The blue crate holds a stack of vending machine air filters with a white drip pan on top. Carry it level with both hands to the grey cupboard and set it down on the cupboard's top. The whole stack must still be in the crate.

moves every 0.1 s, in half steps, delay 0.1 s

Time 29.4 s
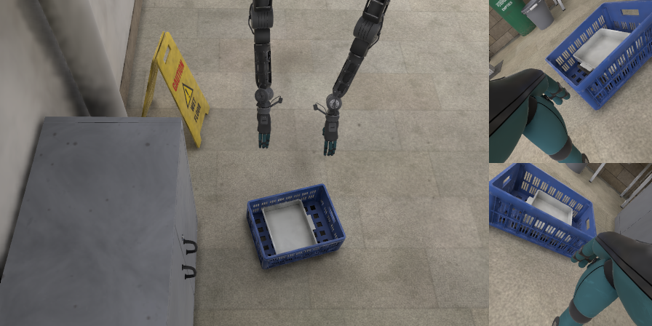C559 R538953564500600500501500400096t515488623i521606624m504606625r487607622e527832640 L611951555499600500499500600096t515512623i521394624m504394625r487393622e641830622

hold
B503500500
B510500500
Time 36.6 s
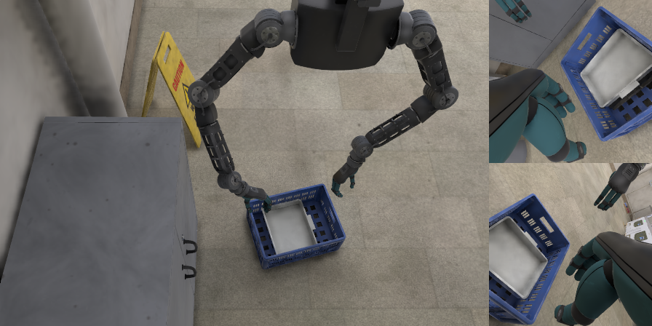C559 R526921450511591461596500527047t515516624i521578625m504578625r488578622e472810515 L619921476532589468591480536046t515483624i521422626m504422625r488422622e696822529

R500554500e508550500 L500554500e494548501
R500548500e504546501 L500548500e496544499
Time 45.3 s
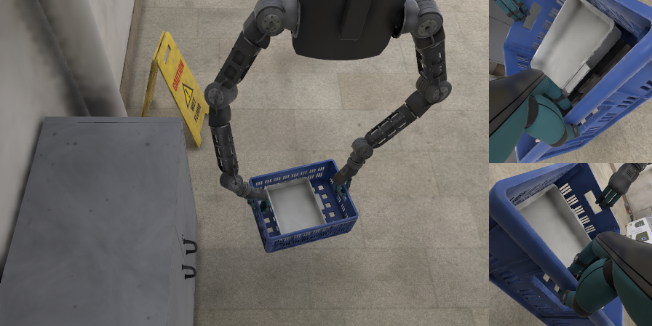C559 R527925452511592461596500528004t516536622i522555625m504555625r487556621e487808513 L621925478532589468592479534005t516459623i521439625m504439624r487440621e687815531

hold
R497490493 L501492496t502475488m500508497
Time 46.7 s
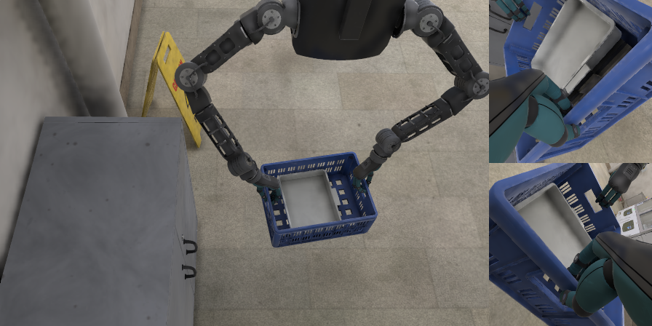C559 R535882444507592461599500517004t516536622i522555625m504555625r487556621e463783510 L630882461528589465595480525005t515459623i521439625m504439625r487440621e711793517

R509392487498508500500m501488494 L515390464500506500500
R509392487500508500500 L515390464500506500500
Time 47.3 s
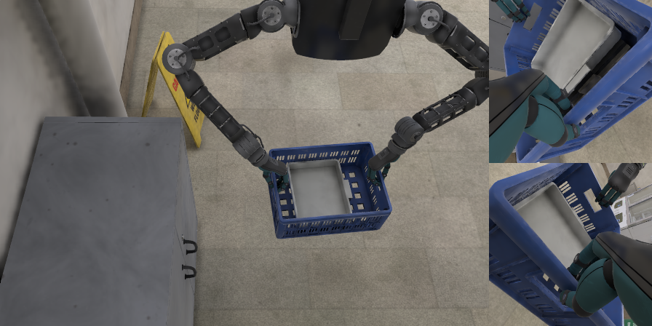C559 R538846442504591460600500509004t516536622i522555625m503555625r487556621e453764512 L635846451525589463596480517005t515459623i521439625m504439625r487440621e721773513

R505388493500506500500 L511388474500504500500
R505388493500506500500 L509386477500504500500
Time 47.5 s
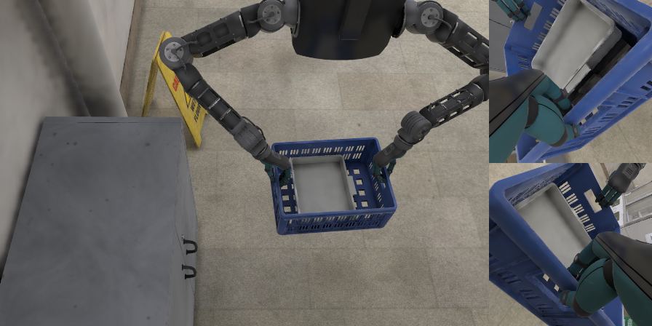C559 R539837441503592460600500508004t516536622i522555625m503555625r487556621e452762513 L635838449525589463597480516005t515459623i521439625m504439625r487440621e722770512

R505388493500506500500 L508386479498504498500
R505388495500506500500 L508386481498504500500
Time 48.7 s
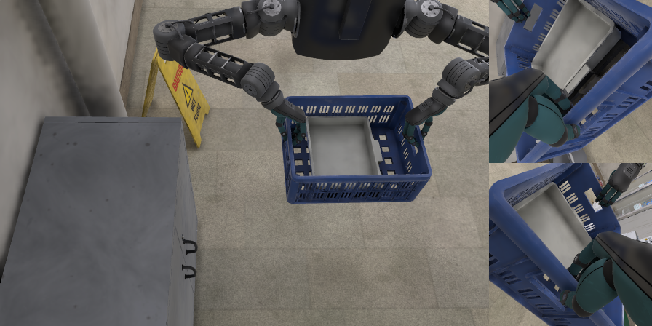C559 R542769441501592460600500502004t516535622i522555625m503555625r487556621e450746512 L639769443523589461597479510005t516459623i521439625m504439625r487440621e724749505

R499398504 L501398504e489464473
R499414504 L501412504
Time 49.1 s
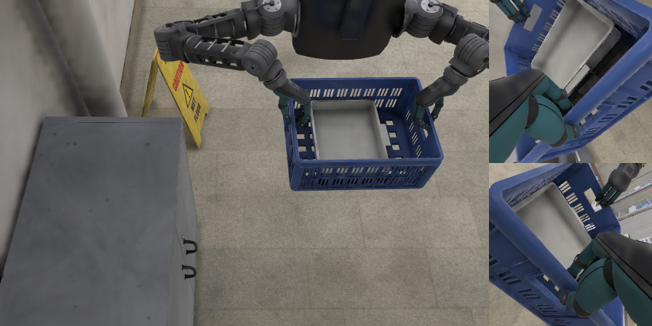C559 R542750443501592460600500502004t516535623i522554625m502555625r487555621e452742507 L639751444523589461597479510005t516459623i521439625m504439625r487440621e722743499

R498470502 L500470500
hold
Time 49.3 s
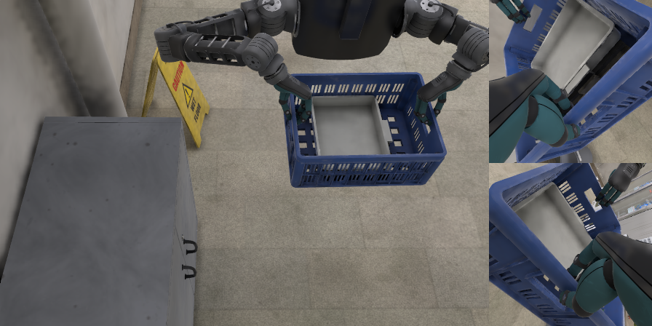C559 R542746443501592460600500502004t516535623i522554625m502555625r487555621e452741505 L639747445523589461597479510005t516459623i521439626m504439625r487440621e721741497

L502492500
L502492500
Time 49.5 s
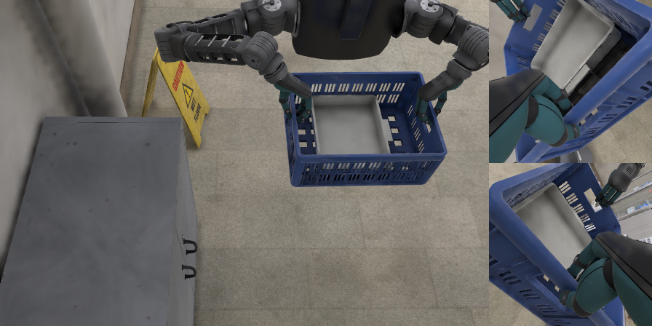C559 R542746443501592460600500502004t516535623i522554625m502555625r487555621e452741505 L639747445523589461597479510005t516459623i521439626m504439625r487440621e721741497

hold
B501500497
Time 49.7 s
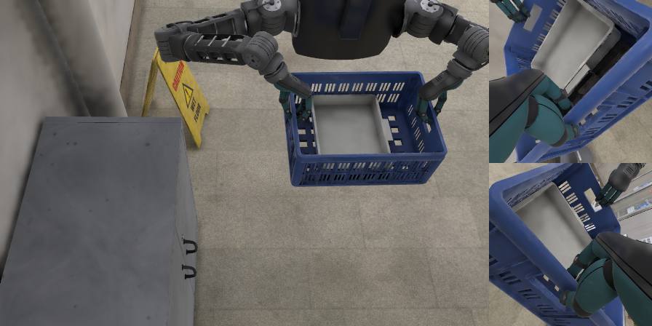C559 R542746443501592460600500502004t516535623i522554625m502555625r487555621e452741505 L639746445523589461597479510005t516459623i521439626m504439625r487440621e721741497

Ri498483492m503487492r500498500 B504500491
B507500483
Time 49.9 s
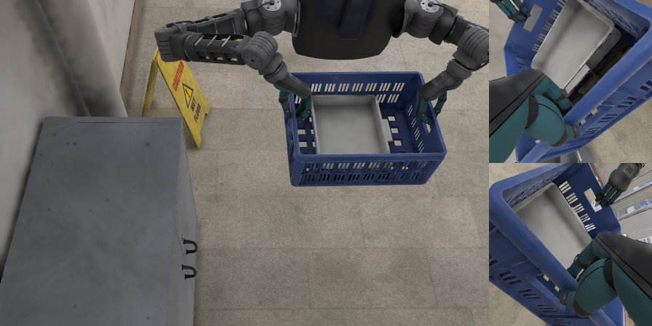C559 R542746443501592460600500502004t516535623i522554625m502555625r487555621e452741505 L638746444523589461597479510005t516459623i521439626m504439625r487440621e721741497

Lt501476489m500509496 B510500476
Rt501523490m500489494r500497499 B513500470
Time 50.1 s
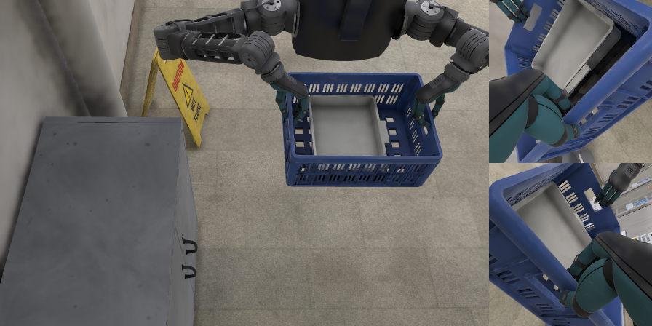C559 R537746443499592460600500498004t516535623i521554625m506555625r487556622e451741508 L634746440521589460598479506005t515459623i521439625m504439625r487440621e718741489

B517501464
B520502457
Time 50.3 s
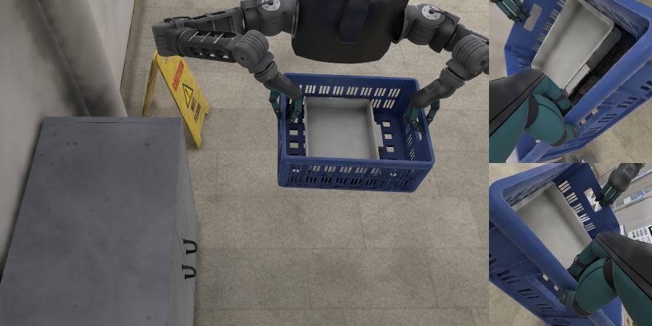C559 R532746442497592460600500493004t516535623i521554625m506555625r487555622e449741512 L629747435519589459598479501005t515459624i521439625m504439625r487440621e715741479

R498492496 B523502451
B526503446
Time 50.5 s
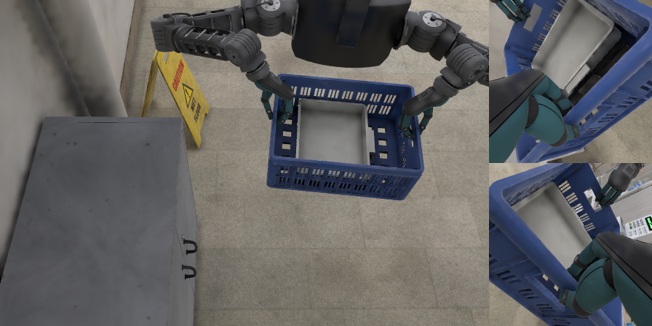C559 R527746442495592460599500487004t516535623i521554625m506555625r487555622e448741515 L623746429517589458598479495005t515459624i521439625m504439625r487440621e713741472

B529505441
B533507436
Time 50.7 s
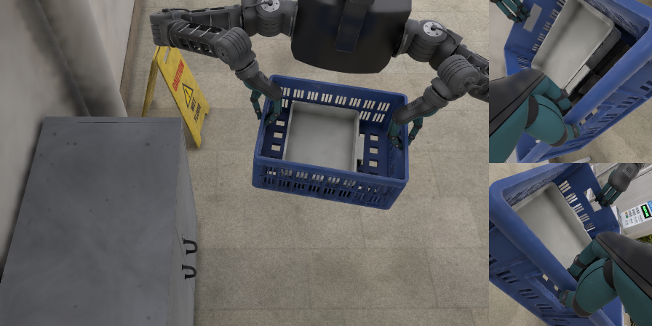C559 R517746441491592461597500477004t516535623i521554625m506555625r487555622e446741524 L611747419513589457597479485005t515459624i521439626m504439625r487440621e703741448

B536509431
B538512428
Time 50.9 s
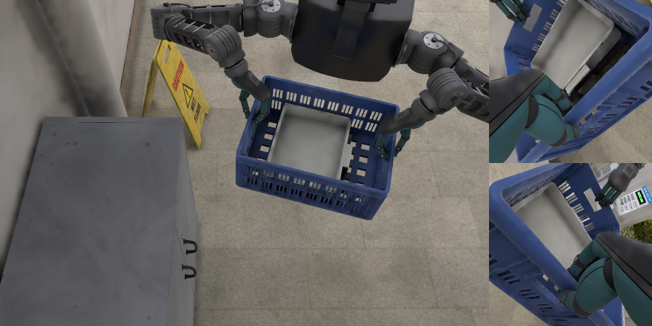C559 R511746441488592462595500469004t516535623i521554625m506555625r487555622e446741527 L603747411509589456595479478005t515459624i521439625m504439625r487440621e699741439

B539515424
B541518421
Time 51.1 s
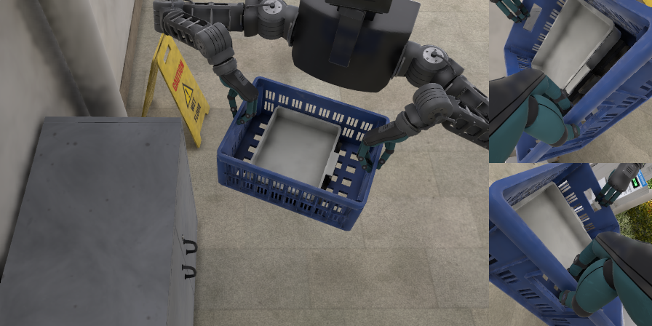C559 R502746441484592463591500459004t516535623i521554625m506555625r487555622e447741534 L590746402504589455592479467005t515459624i521439625m504439625r487440621e689741419

B542521419
B542525417
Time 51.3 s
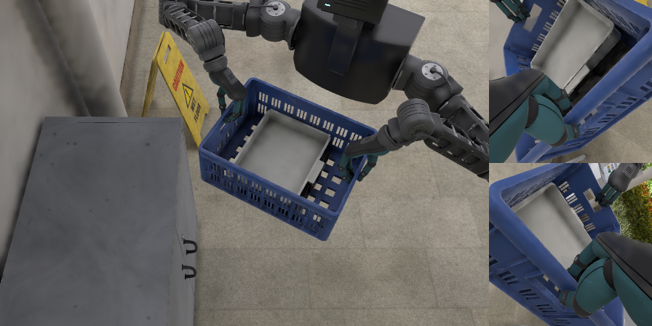C559 R493746443480592465586500448004t516535623i521554625m506555625r487555622e450741541 L576747393499589455588479456005t515459624i521439625m504439625r487440621e677741398

Rm499490495r501496499 B541528415
B540531415
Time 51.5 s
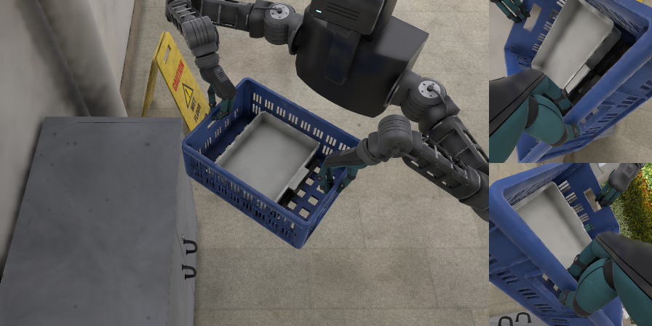C559 R485746445474592469576500435004t516535623i521554625m506555625r487555622e458741551 L558746383492589456580479443005t515459624i521439626m504439625r487440621e654741368

B538533415
B536535415
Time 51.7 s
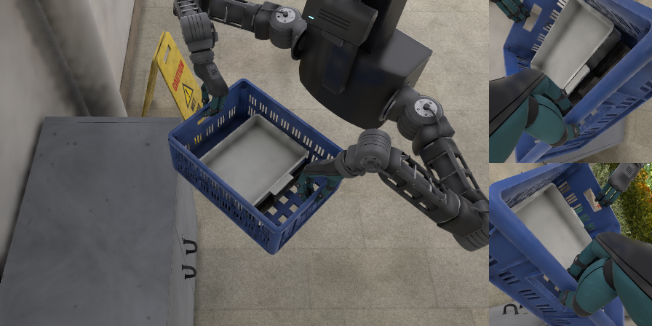C559 R479746448471592472568500426004t516535623i521554625m505555625r487555622e467741557 L545746377486589457572479433005t515459624i521439625m504439625r487440621e638741350

B533537416
B529539417
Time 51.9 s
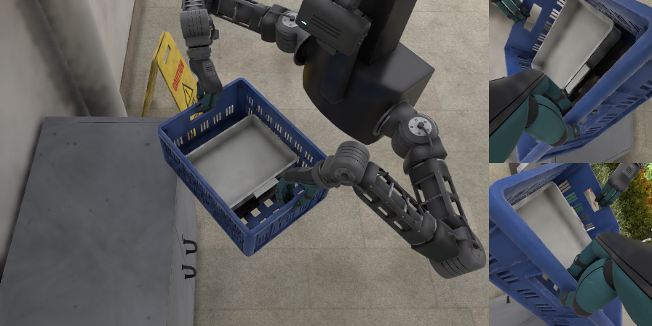C559 R477746451468592475560500420004t516535623i521554625m505555625r487555622e472741559 L535746373482589459565479427005t515459624i521439625m504439625r487440621e629741342

B525539419
B522538422
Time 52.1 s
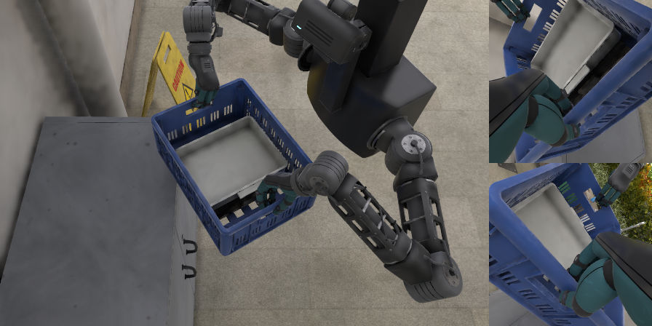C559 R475746455465591480550500413004t516535623i521554625m505555625r487555622e484741562 L523746371477589461555479419005t515459624i521439626m504439625r487440621e612741327

B519536425
B516535429
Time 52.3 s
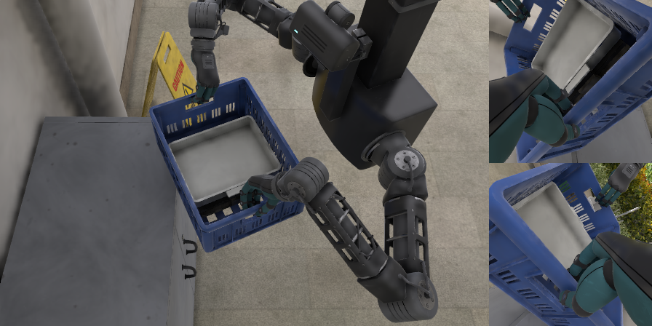C559 R475746460463592485537500407004t516535623i521554625m505555625r487555622e502741566 L510746370472589465543479412005t515459624i521439625m504439625r487440621e588741311

Rr501495498 B512533433
B509531437
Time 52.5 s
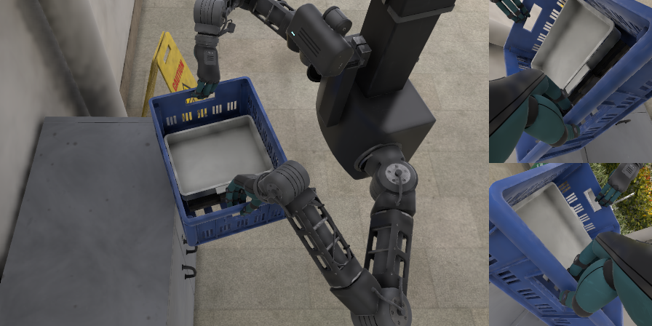C559 R476746464461591489527500404004t516535623i521554625m505555625r488555622e514741566 L502746371469589468534479408005t515459624i521439626m504439625r487440621e574741305

B507528442
B506525448
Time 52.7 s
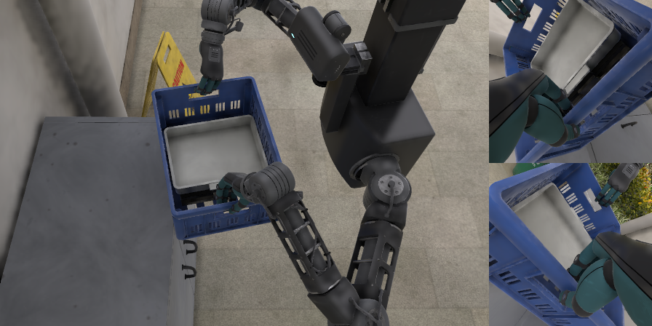C559 R479746468460592492518500402004t516535623i521554625m505555625r488555622e526741566 L496746372466589471526479406005t515459624i521439625m504439625r487440621e561741300

B504522453
B502518459
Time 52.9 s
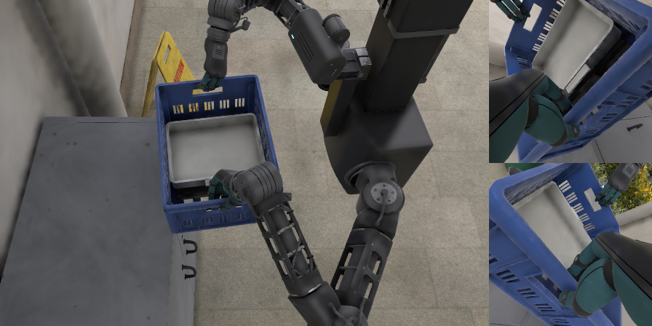C559 R481746471460592495511500401004t516535623i521554625m505555625r488555622e535741566 L492746374464589473519479404005t515459624i521439625m504439625r487440621e551741298

B501515465
B501512472
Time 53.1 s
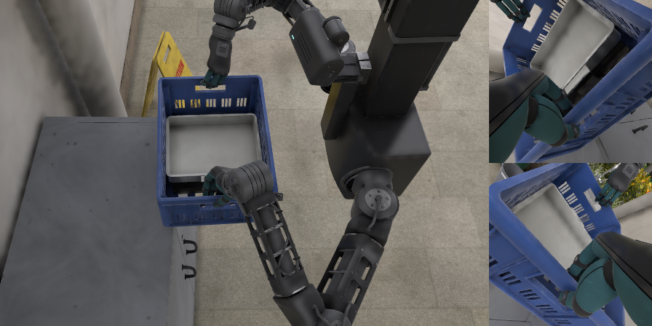C559 R483746473460592497507500400004t516535623i521554625m505555625r488555622e539741565 L489746376463589475515479403005t515459624i521439626m504439625r487440621e547741297

B501509479
B500506486
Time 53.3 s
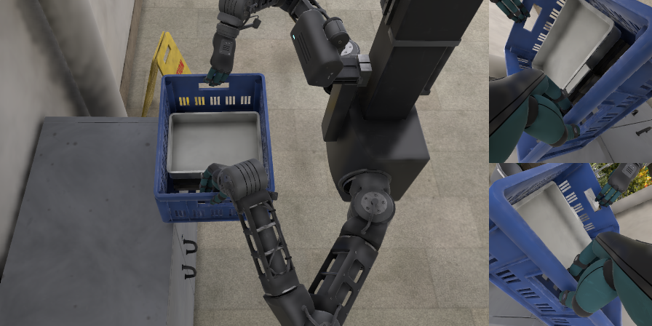C559 R485746475460592499502500400004t516535623i521554625m505555625r488555622e547741565 L487746378462589477510479403005t515459624i521439625m504439625r487440621e539741296

B500504492
hold
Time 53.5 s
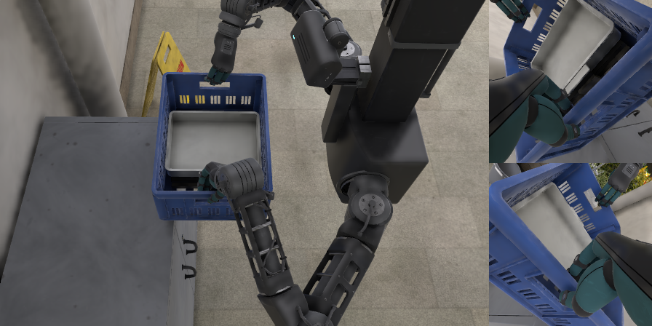C559 R485746475460592499501500400004t516535623i521554625m505555625r488555622e548741564 L486746379461589477509479403005t515459624i521439626m504439625r487440621e538741296

hold
hold
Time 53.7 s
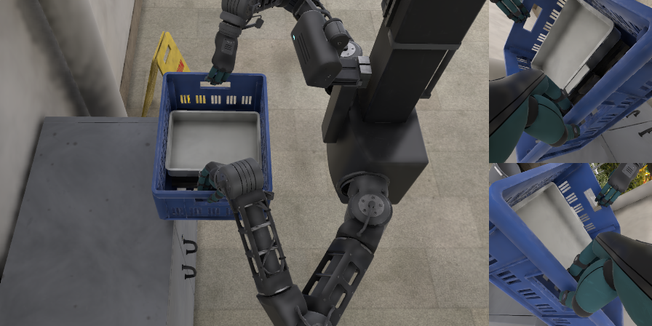C559 R486746475460592499501500400004t516535623i521554625m505555625r488555622e549741564 L486746379461589477509479403005t515459624i521439625m504439625r487440621e538741296

hold
R486500497500500500500 L486500497500500500500
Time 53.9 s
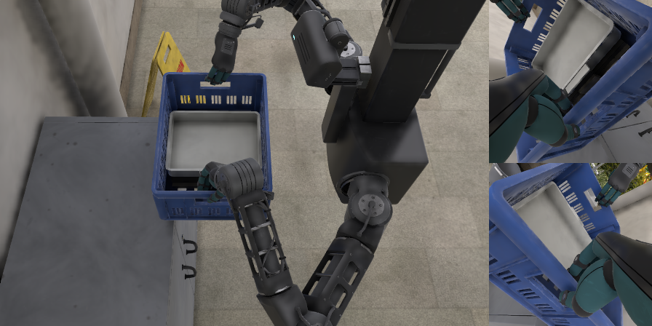C559 R486746475460592499501500400004t516535623i521554625m505555625r488555622e549741564 L486746379461589477509479403005t515459624i521439626m504439625r487440621e538741296

R471500493 L471500493
R453496489 L453496487
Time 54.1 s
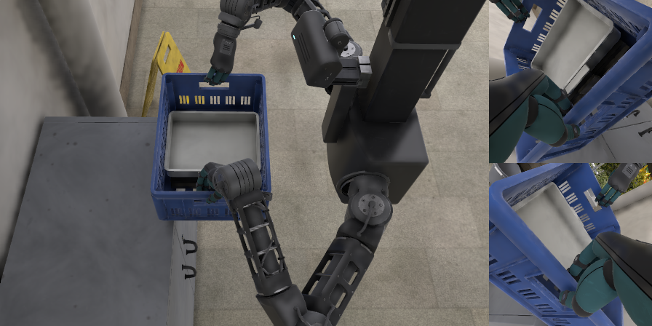C559 R484747475460592499501500400004t516535623i521554625m505555625r488555622e548741564 L485747378462590477508479403005t515459624i521439625m504439625r487440621e537741296

R440494485 L438492485
R420490481 L420490479
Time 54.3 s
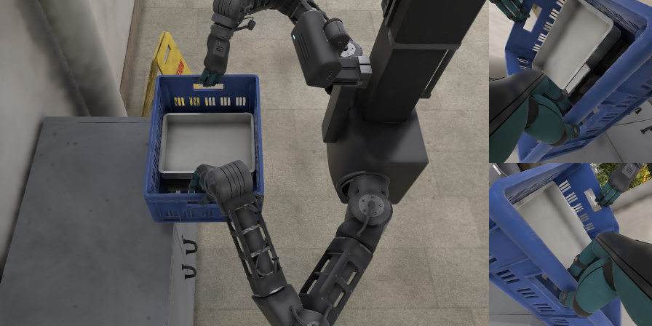C559 R479747474460592499501500400004t516535623i521554625m505555625r488555622e544742562 L479747377462590477508479403005t515459624i521439625m504439625r487440621e536742297

R405490477 L405490477
R397494475 L395494473
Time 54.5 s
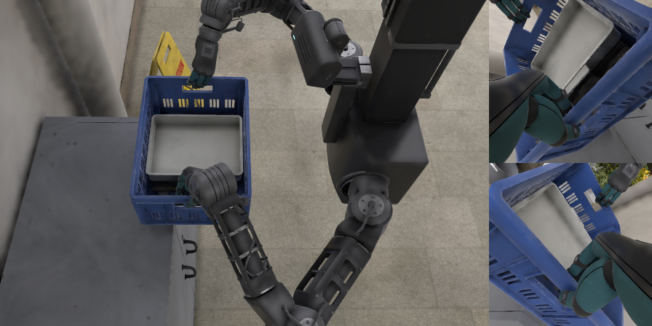C559 R467746471461592499501500400004t516535623i521554625m505555625r488555622e533743556 L468747374462590477508479403005t515459624i521439625m504439624r487440621e531743301

R395498475 L393496472
R397498475 L395496473e462490532
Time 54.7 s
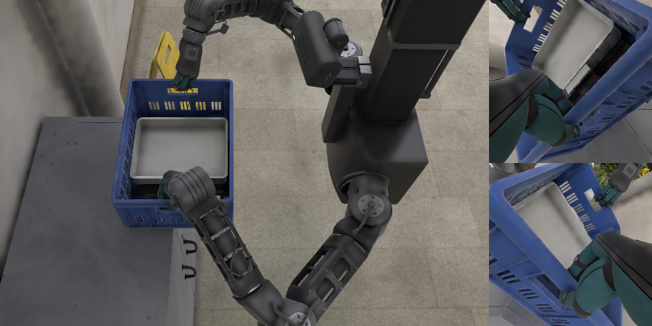C559 R459747468461592499502500400004t516535623i521554625m505555625r488555622e529743553 L459747372462590478508479403005t515459624i521439625m504439625r487440621e529743302

R397496475 L395496473
R397496475 L395496473
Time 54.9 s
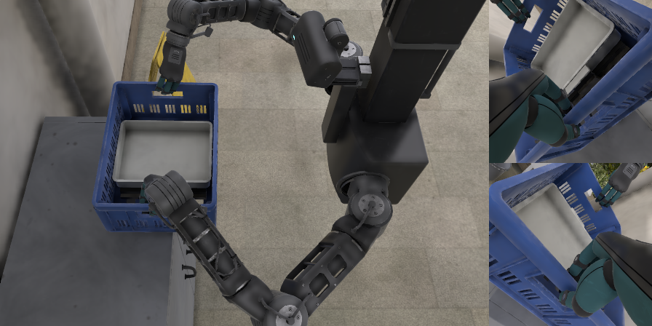C559 R445747465461592499501500400004t516535623i521554625m505555625r488555622e519743543 L446748369462590478508479403005t515459624i521439625m504439624r487440621e523742308

R395498475 L395498473500500502500
R394500477 L395500473
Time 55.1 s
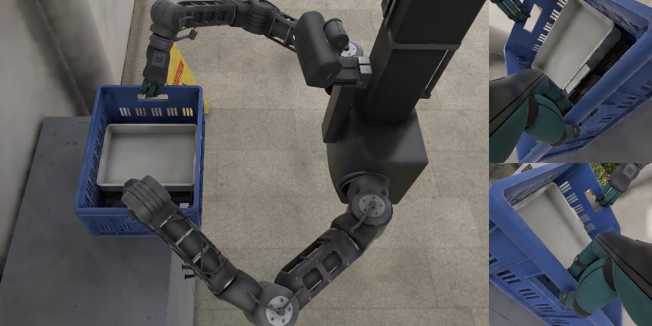C559 R434748462461592499502500400004t516535623i521554625m505555625r488555622e513742535 L435748366462590478508479403005t515459624i521439625m504439624r487440621e518741313

R396502477 L395502473
R399506476 L397504473499500504500
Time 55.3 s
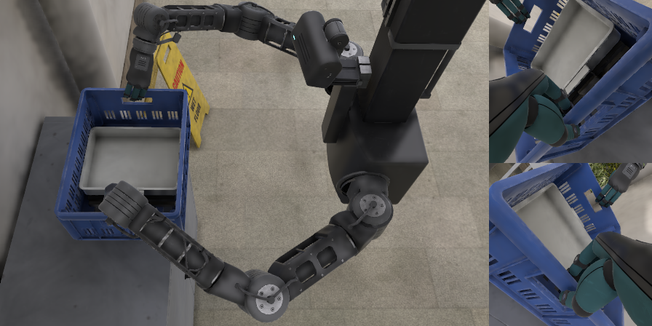C559 R426749460461592499502500400004t516535623i521554625m505555625r488555622e510741531 L426749364462590478508479403005t515459624i521439625m504439625r487440621e516740316

R402506478499504504500 L401504474t501477489i499519492m501509495
R418508481 L417508477
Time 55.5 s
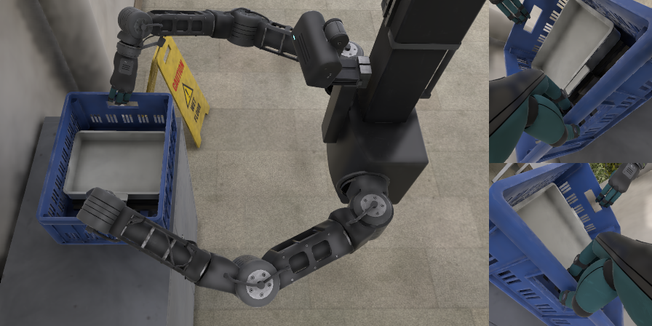C559 R416750457461592499501499400004t516535623i521554625m505555625r488555622e505739521 L416751361462590478508479402005t515459624i521439625m504439624r487440621e511738324

R437510487502502502500 L436510482
R459512493 L457512488
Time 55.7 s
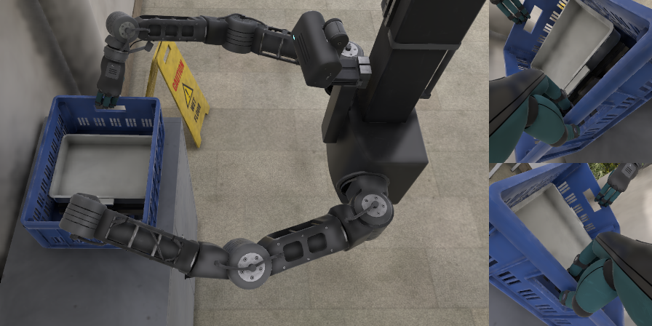C559 R408752455461592499501499400004t516535623i521554625m505555625r488555622e502737511 L408752359462590478508479402005t515459624i521439625m504439624r487440621e507735332

R476512498 L475512493
R488506500 L489504496
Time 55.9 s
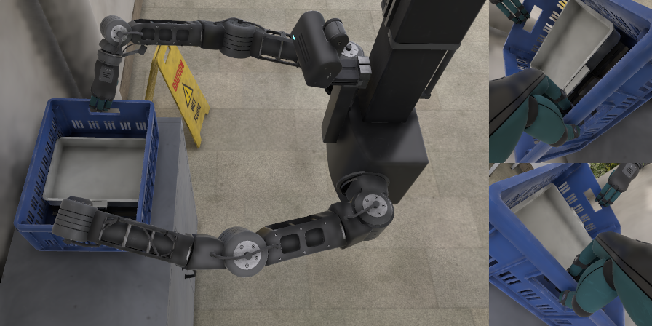C559 R404754454461592499501500400004t516535623i521554625m505555625r488555622e501735504 L404755358461590478508479402005t515459624i521439625m504439624r487440621e505733338

L494496497
hold
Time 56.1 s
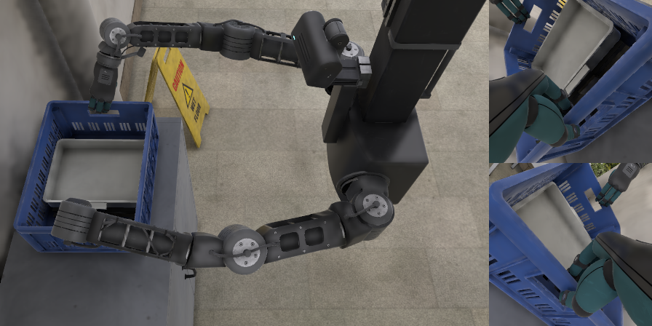C559 R404756454461592500501500400004t516535623i521554625m505555625r488555622e500735503 L403756358461590478508479402005t515459624i521440625m504439624r487440621e504733340

hold
hold
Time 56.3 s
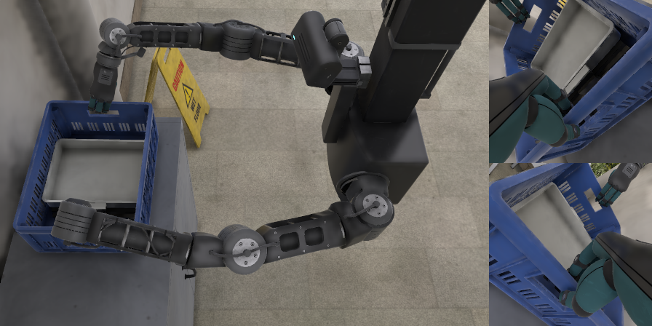C559 R403755454460592500501500400004t516535623i521554625m505555625r488555622e500735503 L403756358461589478508479403005t515459624i521440625m504439624r487440621e504733340

R497496504 L498494498
R497500504 L496498497
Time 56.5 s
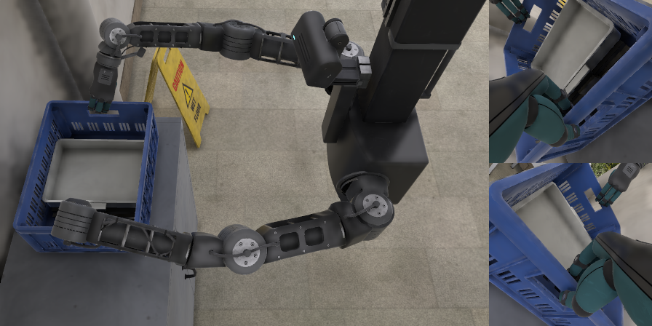C559 R403756454460592500500500400004t516535623i521554625m505555625r488555622e500735503 L403756358461589478508479403005t515459624i521439625m504439624r487440621e504733340

R497502504 L496502497
R497502504 L496502497
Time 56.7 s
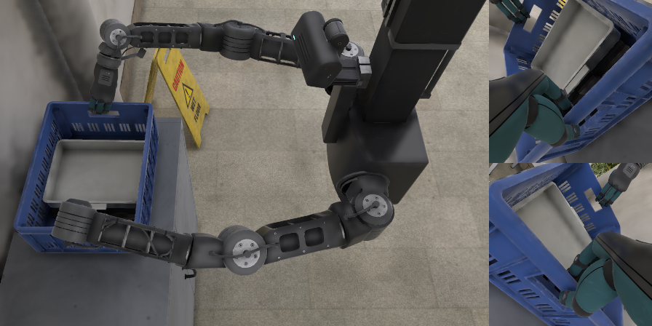C559 R403757454460592500501500400004t516535623i521554625m505555625r488555622e500736503 L403757358461589478508479403005t515459624i521440625m504439624r487440621e504733339

R498504502 L496502497
R498504502t502523491m499490495r500494497 L496502497
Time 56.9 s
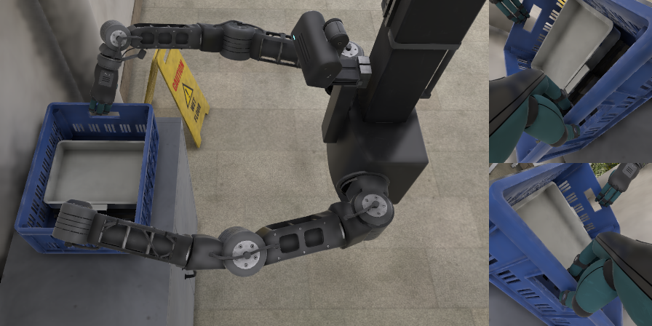C559 R403758454460592500501500400004t516535623i521554625m505555625r488555622e500736504 L403758358461589478508479403005t515459624i521440625m504439624r487440621e504734339

R498494500500500500500 L498494500500500500500
R497494504
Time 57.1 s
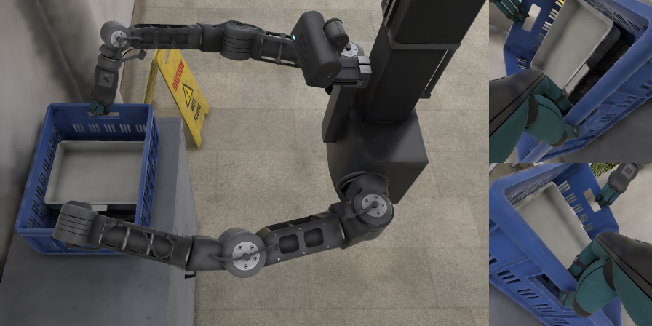C559 R403758454460592499501500400004t516535623i521554625m504554625r487555622e500737504 L403759358462590478508479403005t515460624i521440625m504440624r487440621e504735339

hold
hold
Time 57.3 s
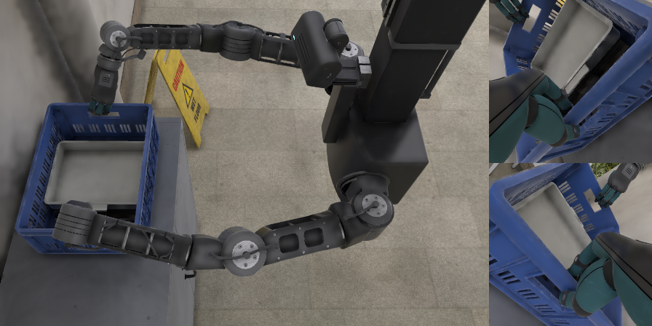C559 R403758454460592499501500400004t516535623i521554625m504554625r487554622e500736503 L403759358462590478507479402005t515460624i521440625m504440624r487440621e504734339

Lt501476489m500508497
hold
R497498504500502502500t501519493i499487494m501493496r501496498 L496496497t500480491i499515494m500506497r501504499
R497500504t500508498i499495498m500497499r500498499 L496498497t500492497i500506498m501503499r500501500
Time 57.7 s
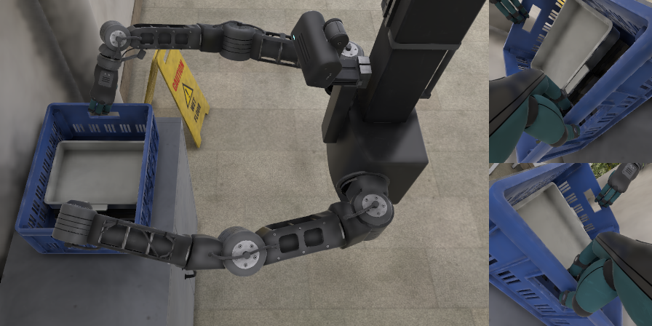C559 R403758454460592499501500400004t516535623i521554625m504554625r487554622e500736503 L403759358462590478507479402005t515460624i521440625m504440624r487440621e504734339

R497502504t500499500i500501500m500501500r500501500 L498498498t500501500i500499500m500499500r500499500
Rt500497500i500503500m500503500r500503500 L498496498t500503500i500497500m500497500r500497500
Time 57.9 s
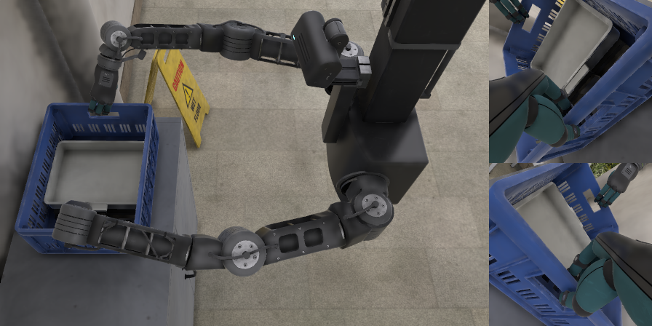C559 R403758454460592499500500400006t516534623i521555625m503555625r487556622e500737504 L403759358461590478507479402007t515461624i521438626m504439624r487440622e504735339

Rt500495500i500504500m500505500r500504500 Lt500505500i500496500m500495500r500496500
R500498502t500484500i500520500m500514499r500519500 L498494500t500520500i500486499m500484500r500485500
